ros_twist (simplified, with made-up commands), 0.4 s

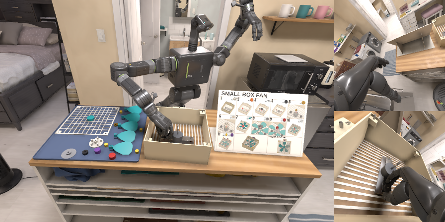R 481 -398 36, 0 1 -100, 70 71 1, 29, tips 15 25 124, 24 69 125, 6 69 126, -10 40 66, -21 39 59. L 263 239 442, 0 0 -100, -100 0 0, 96, tips 15 12 123, 21 -106 124, 4 -106 125, -13 -107 122, -28 -104 102. Base. Camera 1128 -680 640, -76 35 -55, 40 92 3

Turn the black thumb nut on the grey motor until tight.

right_twist: {linear: {x: 0.000, y: 0.000, z: 0.001}, angular: {x: -0.01, y: 0.00, z: 0.01}}
right_gripper: {position: 0.025}
right_thumb: {thumb_x: 0.001, thumb_y: 0.007, thumb_z: 0.000}
right_index: {index_x: 0.000, index_y: -0.007, index_z: 0.000}
right_middle: {middle_x: 0.000, middle_y: -0.010, middle_z: 0.000}
right_ring: {ring_x: 0.000, ring_y: 0.000, ring_z: 0.000}
right_little: {little_x: 0.000, little_y: 0.000, little_z: 0.000}
left_twist: {linear: {x: -0.001, y: 0.000, z: 0.000}, angular: {x: 0.00, y: 0.00, z: 0.00}}
left_gripper: {position: 0.096}
left_thumb: {thumb_x: 0.000, thumb_y: 0.000, thumb_z: 0.000}
left_index: {index_x: 0.000, index_y: 0.000, index_z: 0.000}
left_middle: {middle_x: 0.000, middle_y: 0.000, middle_z: 0.000}
left_ring: {ring_x: 0.000, ring_y: 0.000, ring_z: 0.000}
left_little: {little_x: 0.000, little_y: 0.000, little_z: 0.000}
cmd_vel: {linear: {x: 0.000, y: 0.000}, angular: {z: 0.000}}
